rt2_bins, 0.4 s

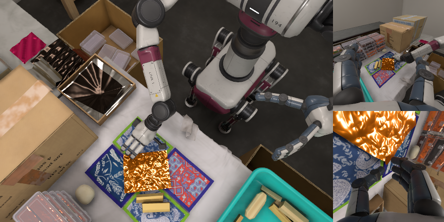R 779 -70 48, 74 -13 -66, 67 19 71, 15, tips 0 -18 145, 23 14 146, 0 15 146, -23 14 146. L 539 236 442, 73 -65 -22, -68 -72 -11, 126, tips 0 76 145, 23 -74 147, 0 -74 147, -23 -74 147. Camera 836 157 995, -27 -22 -94, -65 76 1

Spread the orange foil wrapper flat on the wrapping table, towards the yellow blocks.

0 101 106 179 125 113 127 185 128 122 128 128 135 128 128 135 128 128 135 128 128 128 128 128 128 128 0 128 128 128 128 128 128 128 128 128 128 128 128
